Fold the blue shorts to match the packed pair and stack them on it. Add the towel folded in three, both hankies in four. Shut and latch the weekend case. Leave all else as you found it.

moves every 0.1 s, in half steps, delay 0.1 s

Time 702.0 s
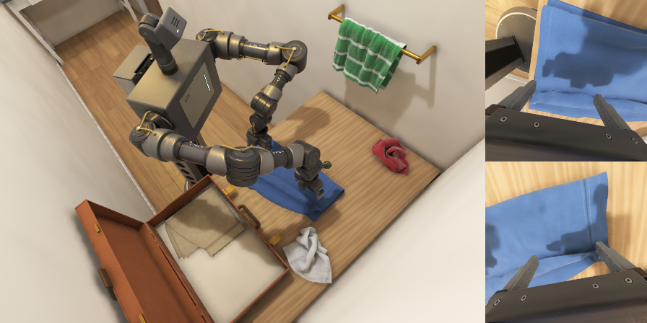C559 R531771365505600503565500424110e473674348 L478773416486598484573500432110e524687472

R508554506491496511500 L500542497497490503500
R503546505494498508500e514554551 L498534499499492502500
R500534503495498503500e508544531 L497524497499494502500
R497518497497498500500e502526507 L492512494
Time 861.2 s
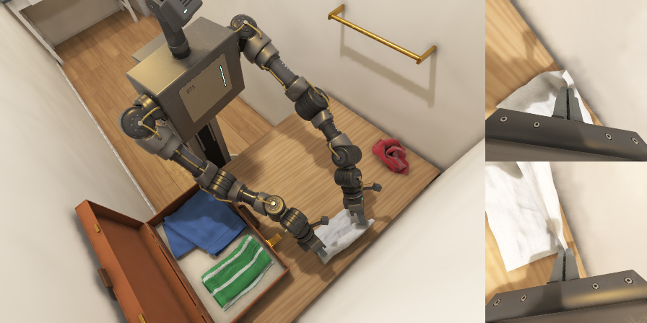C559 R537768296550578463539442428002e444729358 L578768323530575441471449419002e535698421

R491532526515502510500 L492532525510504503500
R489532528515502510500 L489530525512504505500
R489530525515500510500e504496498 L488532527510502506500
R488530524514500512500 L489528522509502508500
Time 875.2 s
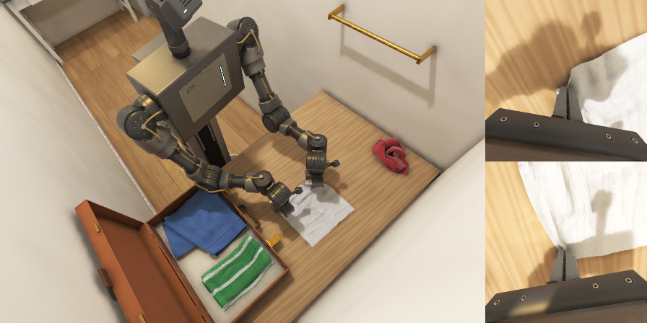C559 R502785347506600506562500421002e429742369 L542785376510599500501500400002e502738438

hold
hold
L500502500
R498506499 L500506500
L500508500
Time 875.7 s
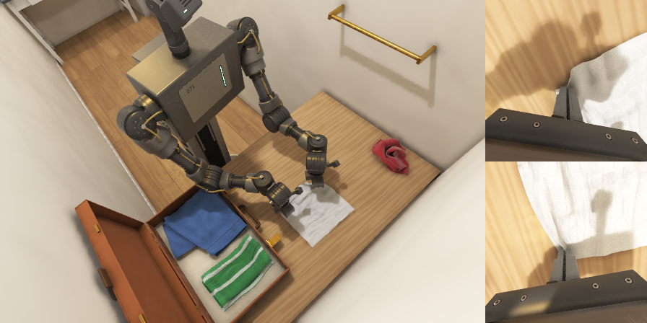C559 R502785347507600506562500421002e429742369 L542785375510599500501500400002e502738438

L500506500
R498502499
hold
R497502500500500500510 L500502503500500500510
R495504503500500500507 L500502506500500500507
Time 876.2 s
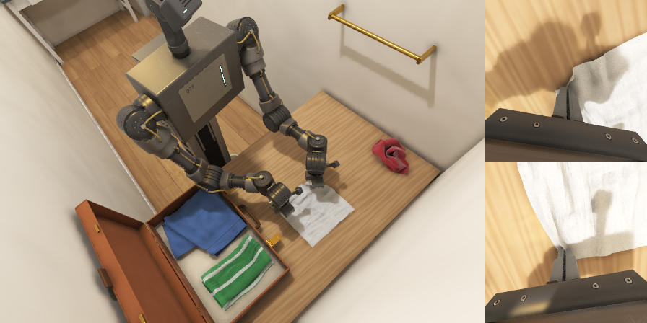C559 R502785347507600506562500421002e429742370 L542786375510599500501500400002e503738438

R494502508500500500511 L499502510500500500513
R492500509 L497502513
R491500511501500498514 L497502513502500501520
R491504511 L500500513
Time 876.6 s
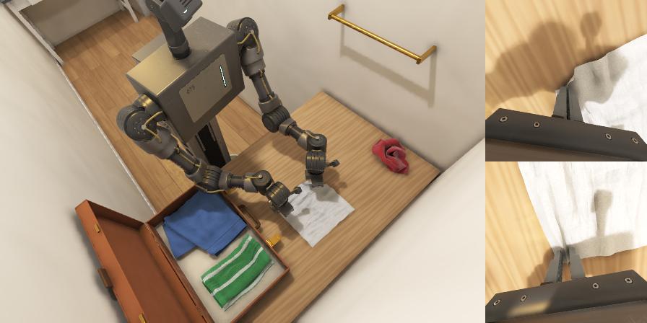C559 R501785348507600506562500421015e428742370 L542786377510599500501499400002e501739439

R495504509500500500508 L498500512501500498527
R495502509 L498500512
R492502509500500500507 L498500512500500500507
R492502509 L500500513
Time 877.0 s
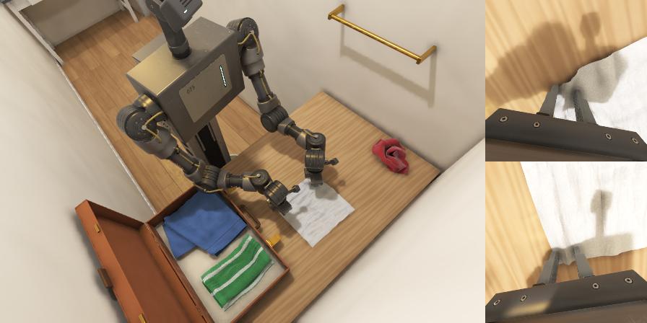C559 R499786350507600506562500421030e426743371 L542786379511599500501500400031e500740440

R492502509500500500508 L498500512500500500508
R492502509 L498500512
R494502508 L498498509
hold
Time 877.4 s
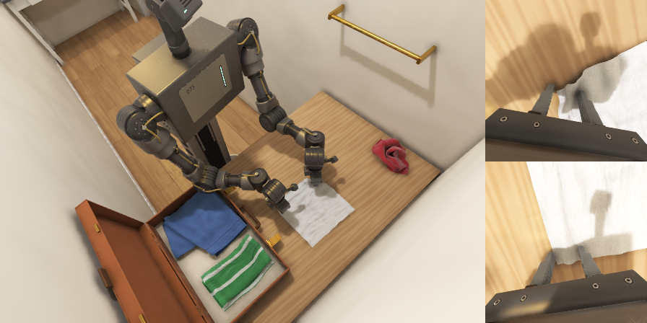C559 R498786352507600506562500421045e424744371 L542786382511599500501500400046e498741441

R499504502
hold
hold
R501494498500500500500 L501490498497496503500
R503486497497500500500 L501482496496494505500
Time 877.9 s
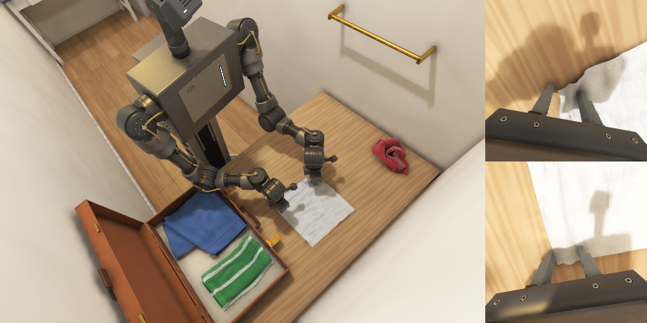C559 R497786352507600506562500421045e424745371 L541786382510599500501500400046e498741441

R504486495 L501484496
Le498506509
Le500510521
hold
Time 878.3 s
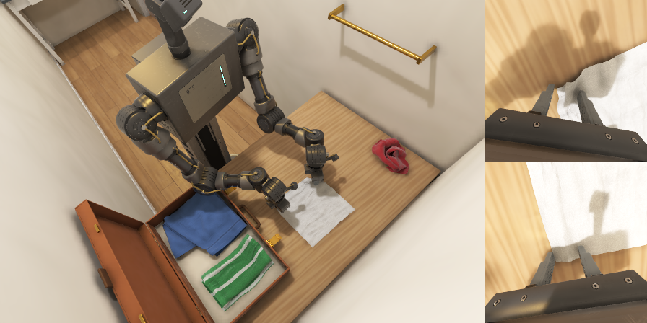C559 R498785351507600504562499421045e424744369 L541783381508600499503499400046e496741440

R504488498498500499500 L503488497496494502500e496502505
R508474491496500499500 L502474491492488506500e489498491
R516468482 L507470485491480511500e493494484
R519476474497502500500 L512478479492474512500e505488478
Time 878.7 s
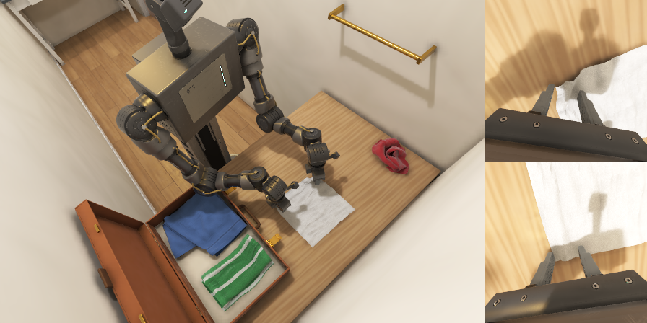C559 R499781350508600503562497421045e424744368 L542780381506600496509495401046e495742441

R523486473 L519486474495470512500
R527490468500504503500 L523488470497468513500
R530492465 L524492468497468513500
R531494463500502503500 L527494465495468512500
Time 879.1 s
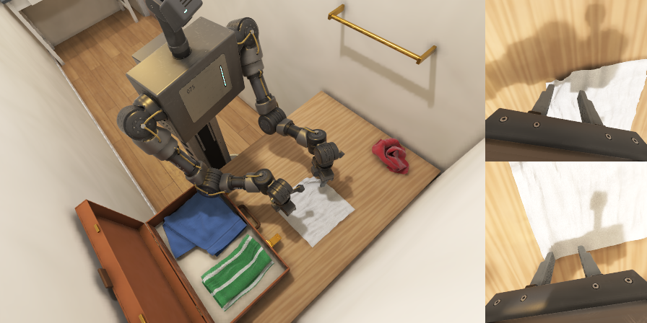C559 R504778345506600502560498420045e429741365 L546777375498600493530494405046e497738436

R528498464500502503500 L528498464497468510500
R527502465 L528502466498470512500
R526510467500502500500 L527510468500474513500
R522522471502502501500 L525520471501478511500
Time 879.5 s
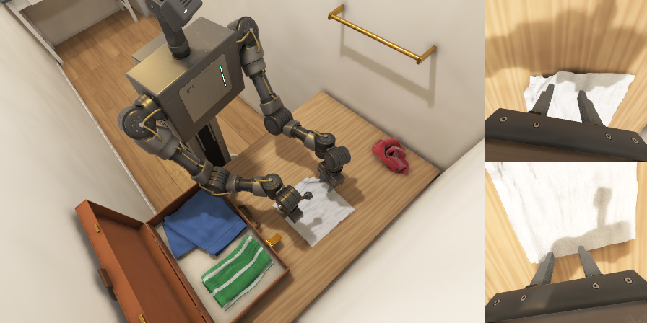C559 R509778337505600503560499420045e437736364 L551777368491599490550496413046e504733431

R518524479 L518524476502484510500
R513522485 L513522482500488506500
R508512491 L508514491499494504500
hold
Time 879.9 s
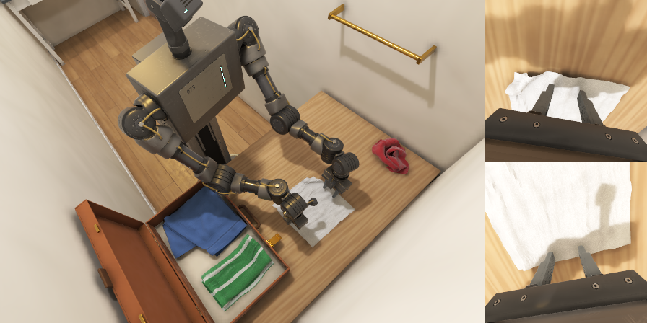C559 R513783333504600504559500419045e443732364 L555782364486599490559500419046e511727427

L500500500500500500500
R499500502
hold
L499504502
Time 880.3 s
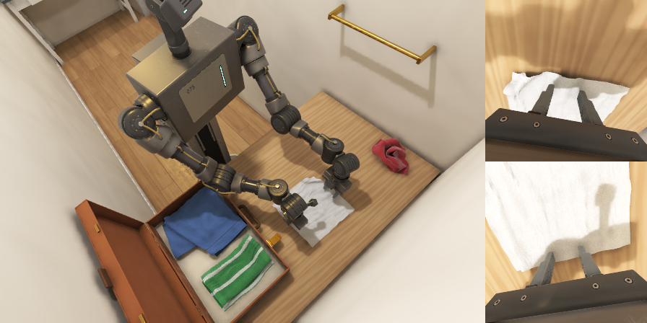C559 R513783333504600503559500419045e443732364 L555782363486598490559500419046e512726427

R500500500 L496516507
L495524512
L495522509
L497512503
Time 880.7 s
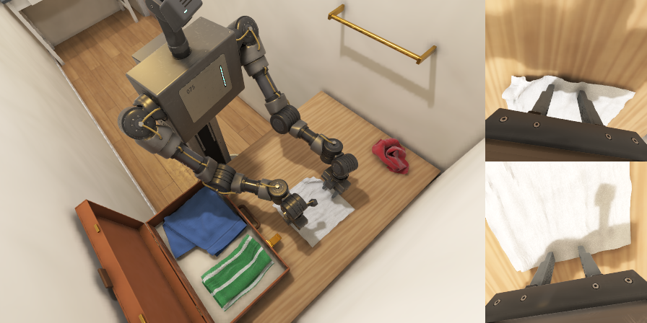C559 R513783333504600503559500419045e443732364 L554785365486598490559500419046e511727428

L498506499
L501506498
hold
L500506500
